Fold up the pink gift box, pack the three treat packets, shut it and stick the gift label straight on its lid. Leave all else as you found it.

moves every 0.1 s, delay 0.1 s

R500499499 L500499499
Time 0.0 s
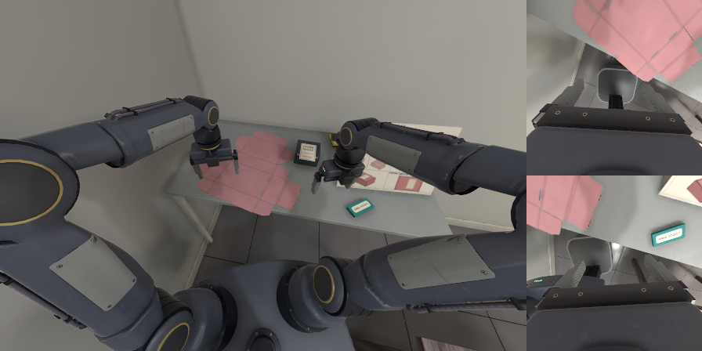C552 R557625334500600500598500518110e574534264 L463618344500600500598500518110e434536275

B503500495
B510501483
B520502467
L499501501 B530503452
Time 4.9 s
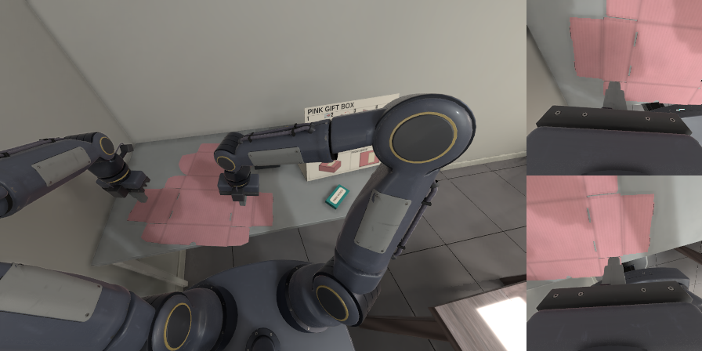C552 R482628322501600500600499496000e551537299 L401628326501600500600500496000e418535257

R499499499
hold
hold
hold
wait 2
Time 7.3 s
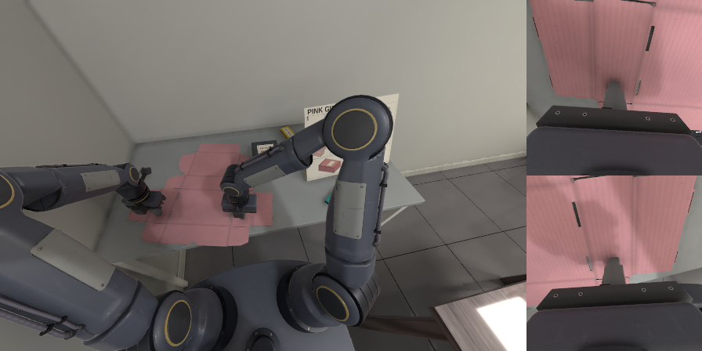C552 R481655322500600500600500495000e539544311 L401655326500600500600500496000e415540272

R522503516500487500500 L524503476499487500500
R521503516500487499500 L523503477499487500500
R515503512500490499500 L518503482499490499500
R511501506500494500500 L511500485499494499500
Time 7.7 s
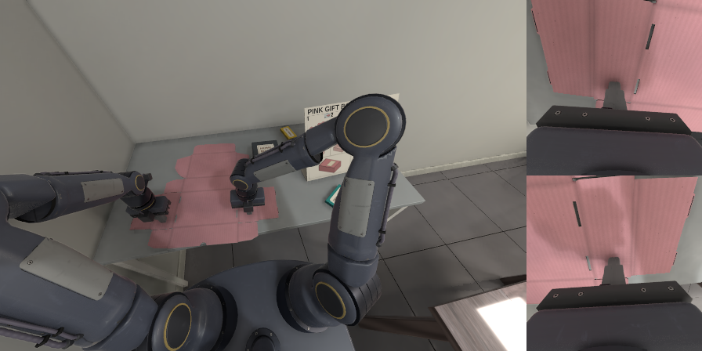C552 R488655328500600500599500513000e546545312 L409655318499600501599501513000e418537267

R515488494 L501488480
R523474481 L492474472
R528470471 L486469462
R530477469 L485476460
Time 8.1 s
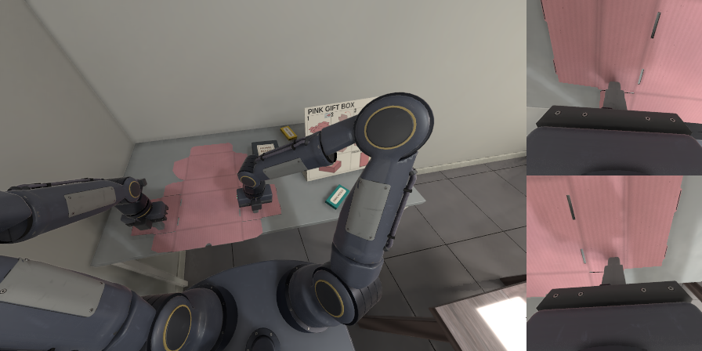C552 R495649326500600500598500518000e553542306 L410649309500600500598500519000e418535254

R520487479 L490487474
R508495491 L496495489
R502499499
hold
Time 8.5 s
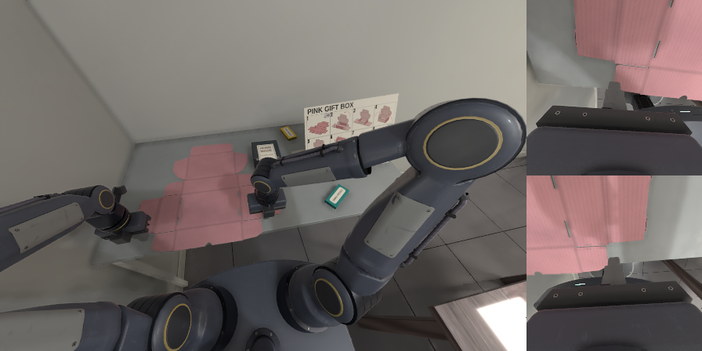C552 R503643317500600500598500518000e561537295 L405643299500600500598500519000e418534240

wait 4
R500500499
hold
R500500499
hold
hold
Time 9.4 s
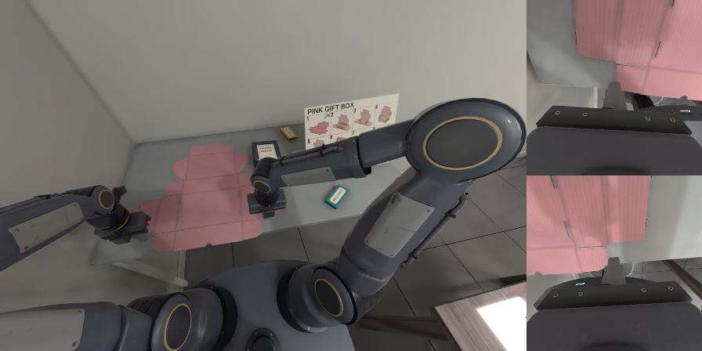C552 R503643317500600500598500518000e561537295 L405643299500600500598500519000e418534240

R501509495501501494500 L494509499499501507500
R502519492502503488500 L489518499498503512500
R502520493502503490500 L491520500498503509500
R501517495502501495500 L496518500499501505500
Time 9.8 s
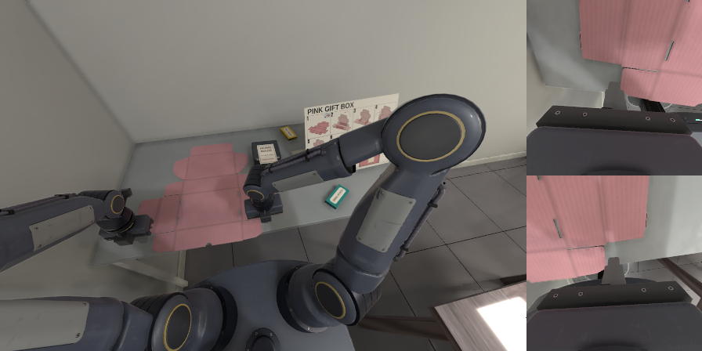C552 R503648315511599501598489516000e556538299 L402648299490599498598511516000e418534244

R500516497501500498500 L500516499500501503500
R499515498 L501514499
R499509499 L501509499
hold
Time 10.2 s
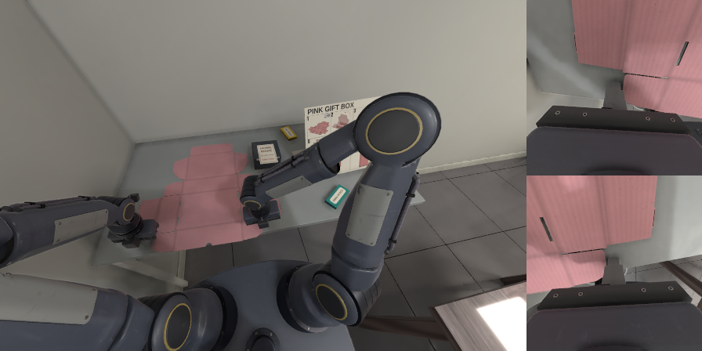C552 R503655314514599502598486515000e548540304 L402655299486599498598514515000e418535252

hold
R496501498e498503505 L506500499500499500500
R493501497 L510500499
R493500497 L509500499
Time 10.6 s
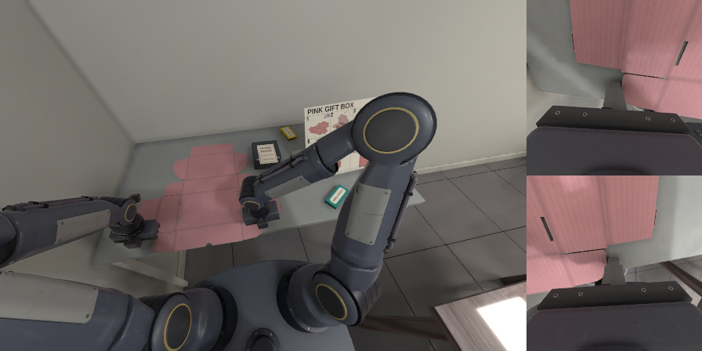C552 R502655314514599502598485515000e548541305 L403655299486599498598514515000e418535253

R495499498 L505499499
R496496499 L504495499
R496491499 L504490500
R495485498 L506485500
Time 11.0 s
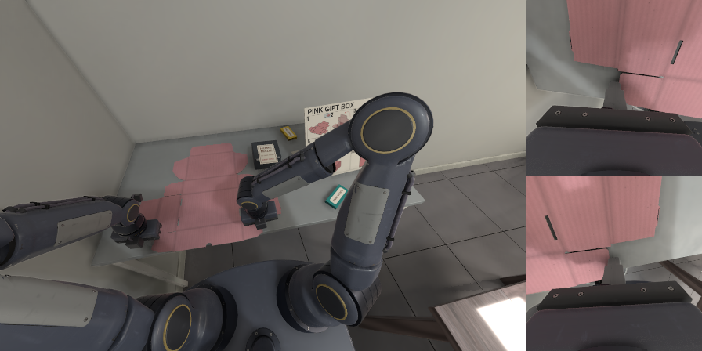C552 R501654314515599502598485515000e547541305 L404654298485599498598515516000e418535252

R492481498 L508481500
R487478498 L513478501
R485477498 L515478502
R488484498 L512486502
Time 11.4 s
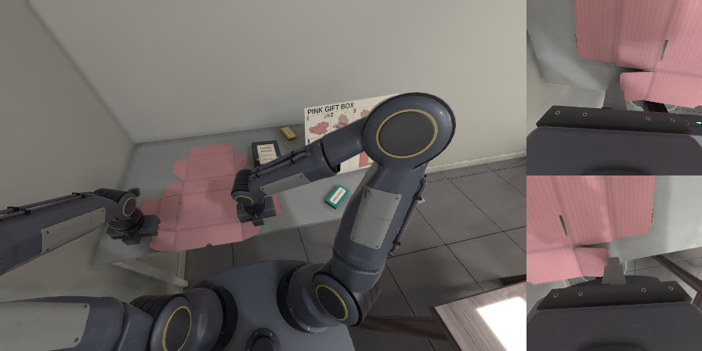C552 R499646313515599502598484515000e549539302 L406646299485599498598515515000e418534244

R495495499 L505495501501500498500
R505507501500500505500 L495507499501500495500
R513517502499500509500 L488518497501500491500
R513525502498500512500 L489525497502500488500
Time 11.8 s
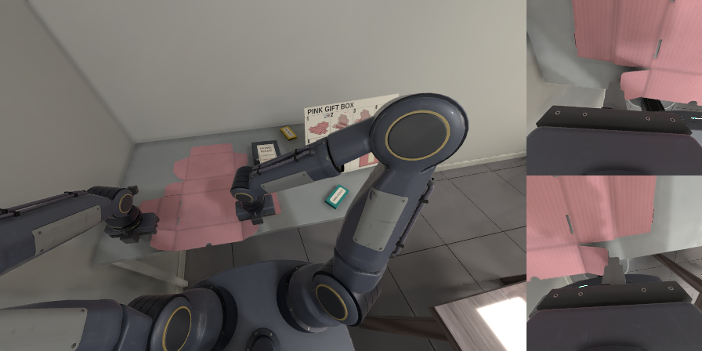C552 R499646314511599502598489515000e551538301 L406646299489599498598511515000e418534242

R508527501498500514500 L493527498503500487500
R501517499498500514500 L499517499503500487500
R497504498498500513500 L504504500502500488500
R494492498499500508500 L507491501502500492500
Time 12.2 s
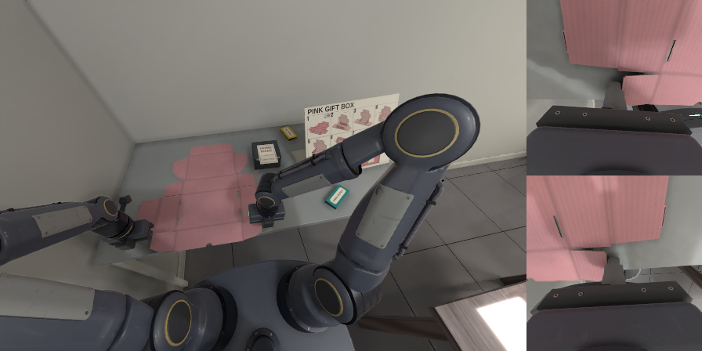C552 R501655314491600498598509515000e558540301 L404655298509600501598491515000e417535251

R493484498 L508484501501500497500
R488478497 L512478501
R484476497 L517477502
R479478496 L523478503
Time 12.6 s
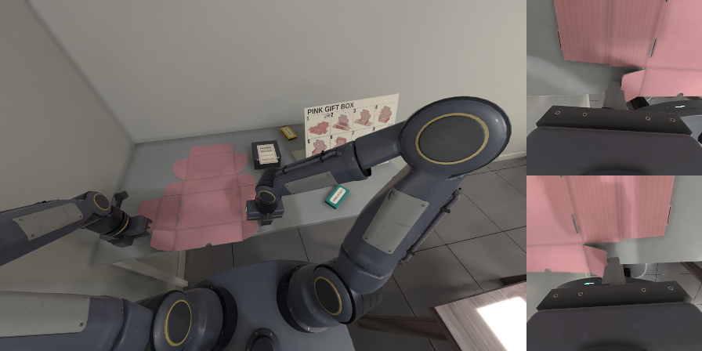C552 R497648313487599498598514515000e562538298 L408647299514599502598486515000e417535246

R475481495 L526480503
R472486495 L528486503
R471492495 L530493504
R470500495e478506516 L531500504
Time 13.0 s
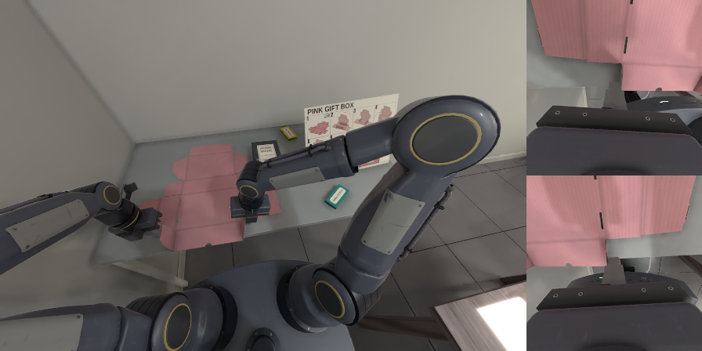C552 R486640312487599498598513515000e557538298 L419640301513599502598487515000e419534238

R472507494 L529507504
R476515495 L525515504
R481521496 L520521503
R488525497 L514524501
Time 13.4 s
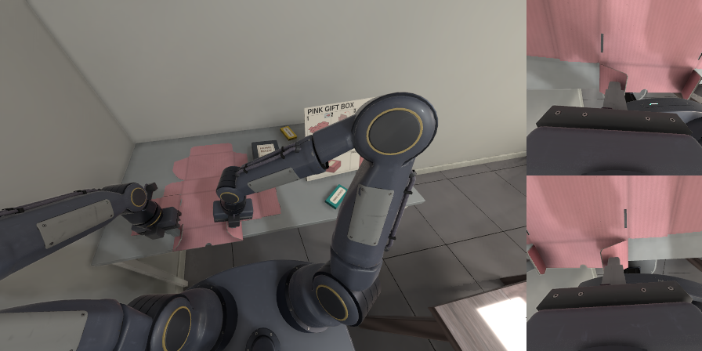C552 R474645310487599498598513515000e547540305 L431645303513599502598487515000e418534242

R495524498 L508523500
R499517499 L503516499
R500509499 L501509499
L500504499
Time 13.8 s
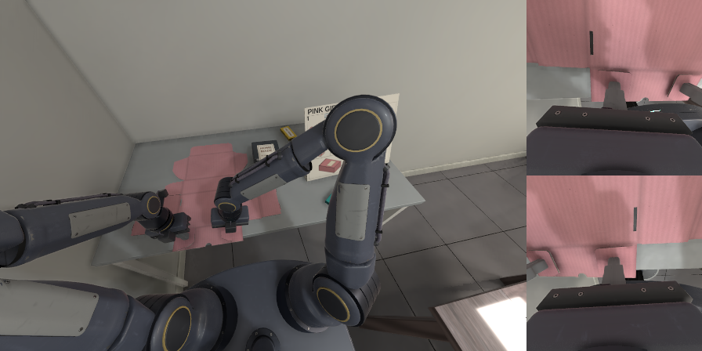C552 R471653309487599498598514515000e538544309 L434653303514599502598486515000e419535252

hold
hold
R503486499 L498486499
R507470500 L494469498
R517462502 L484462496
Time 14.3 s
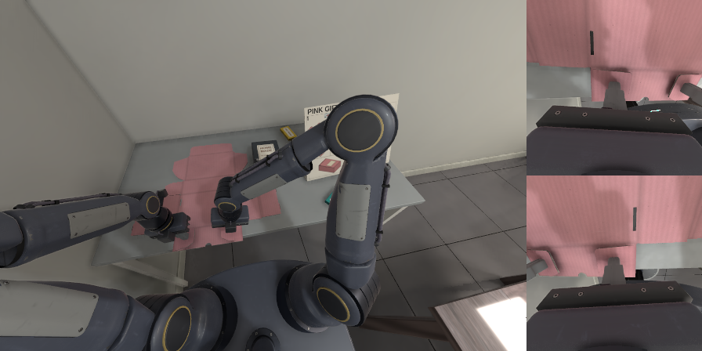C552 R472651309487599498598513515000e540543308 L433651303514599502598486515000e419534250

R527464506 L475464497
R525468517501500499500 L473468509500500501500
R518473530502500498500 L474473524501500503500
R515486542504500497500 L473486535502500505500
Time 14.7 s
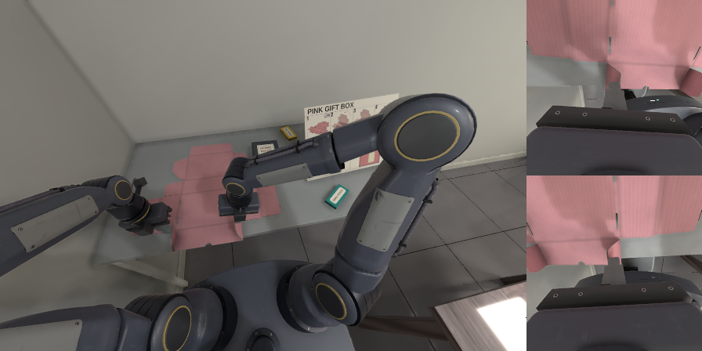C552 R480636313487599499598513516000e554538300 L424636304513599503598487515000e418535238

R515498549505500495500e501506513 L471498541504500506500
R514503551506500494500e497508517 L471503544504500507500
R515503551507501494500 L470503545505499508500
R515503549507501495500 L471503543505499508500
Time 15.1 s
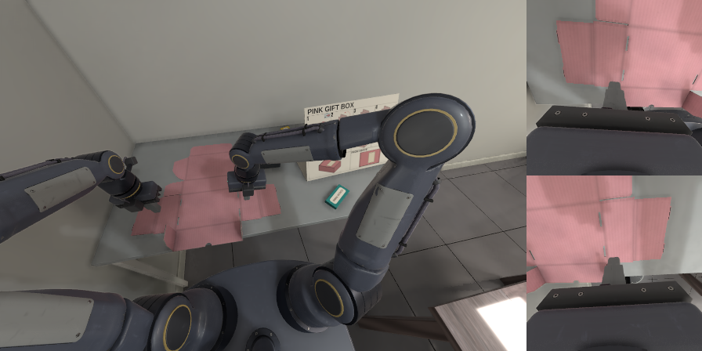C552 R487633333493600505598506516000e556540303 L411633321505600507599494515000e418535250

R515503549507500495500 L471503542505500507500
R515503549506500494500 L472503542505500507500
R513503545506500495500 L474502539504500507500e502508533
R508501529504500497500 L483501524503500505500
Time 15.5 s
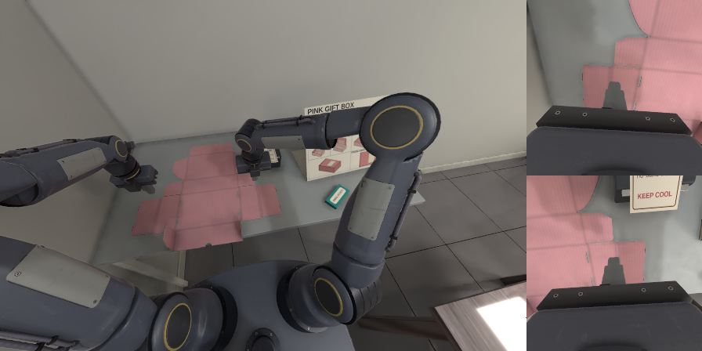C552 R493634355502599514599496516000e553544309 L399634340495599514599503515000e417537266

R504500511502500499500 L494500510
hold
R501499499
hold
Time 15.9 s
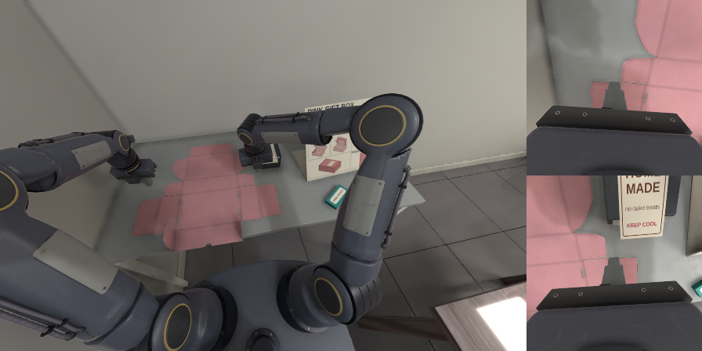C552 R495635363504598518599493516000e552545312 L394635347491598516599507515000e418539271

hold
R500519505501500497500 L498518505500500503500
R500537510501500495500 L496536510499500505500
R499540510501500495500 L497540510499500505500
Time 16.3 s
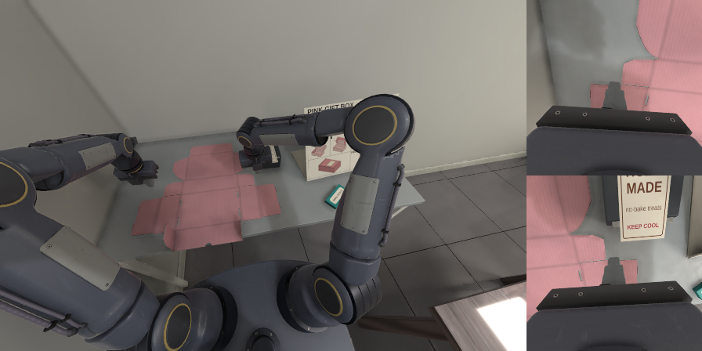C552 R495641365507598519598490516000e550546314 L393640349488598516598510515000e418540274

R500530505501500497500e488514516 L499530505500500504500
R500522500 L502522501
R498517499 L503517500
R495509499 L506509500
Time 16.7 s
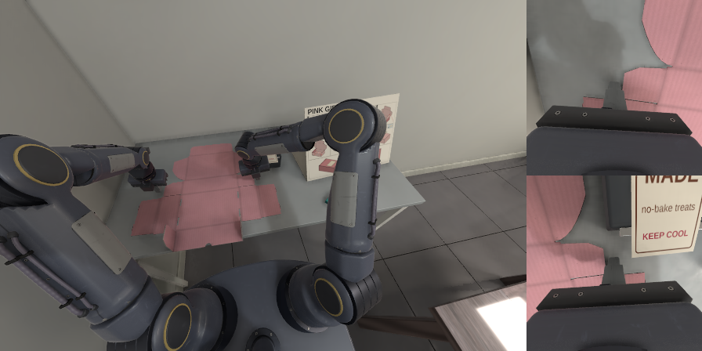C552 R495653367511598519598486515000e544552320 L393653351484598515598514515000e419544284

R492501498 L509501500
R493500498 L508499501
R496499499 L504498500
R496496499 L504495500
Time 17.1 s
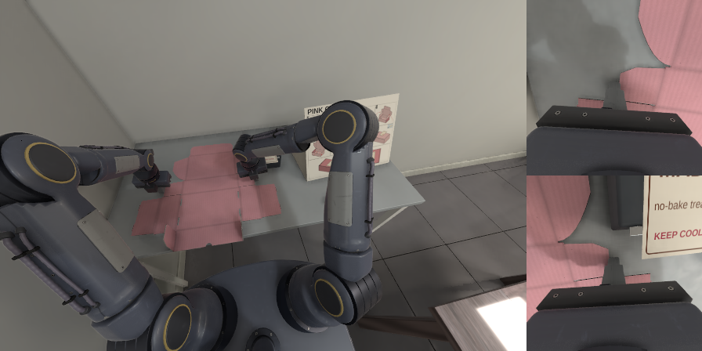C552 R493655367512597519598485515000e542554322 L395655351483597515598515515000e420545286

R496491498 L504490500
R495484498 L505484500
R492480497 L508480501
R488477497 L513478501
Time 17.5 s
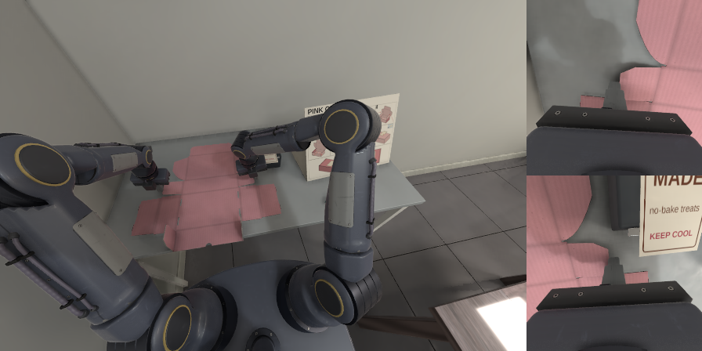C552 R492651367512597519598485515000e542552321 L396650351483597515598515515000e421544284

R486477497 L515478502
R489484497 L512485502
R495494498 L506494501500500498500
R505507500500500505500 L496507499501500495500
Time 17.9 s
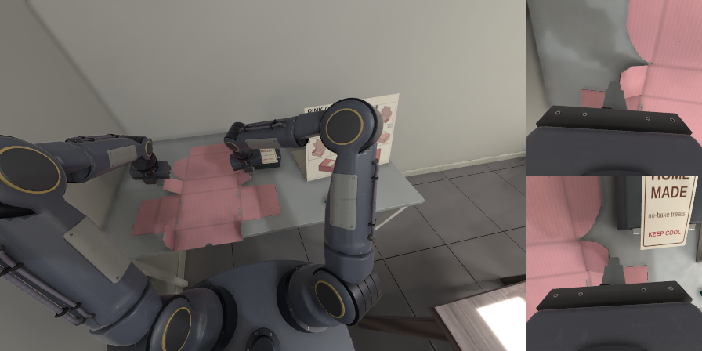C552 R489643366512597519598485515000e542550318 L399643352483597515598515515000e422541280

R513517501499500509500 L488517498502500492500
R513524501498500512500 L488525497502500489500
R509526500498500513500 L492526498502500487500
R502516499498500513500 L499516499502500486500
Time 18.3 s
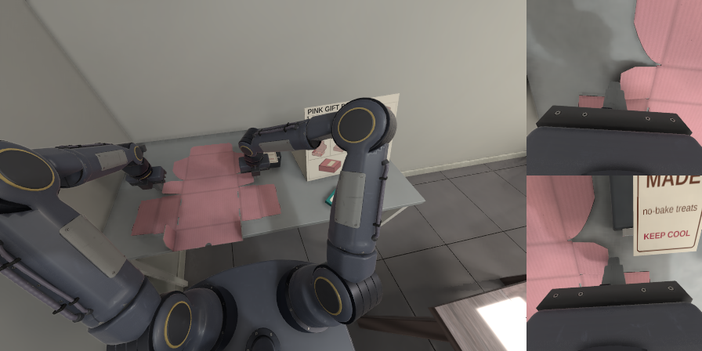C552 R493651367498598517599499515000e548551319 L395651351496599517599501516000e416544281

R497504499498500513500 L505504500502500487500
R494492498 L507491500502500492500
R493483498500500503500e506499498 L508483500
R488477497500500501500 L512478501
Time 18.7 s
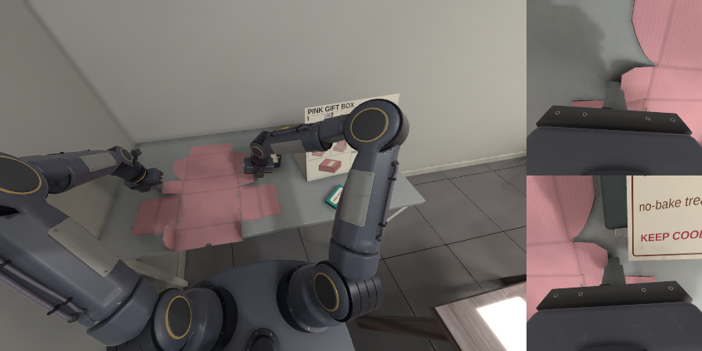C552 R491652366484598515598513515000e555553320 L397652351511598519598486516000e409548281

R485476497 L518477501
R479477496 L523477503
R475480495 L526480503
R472486495 L528485504
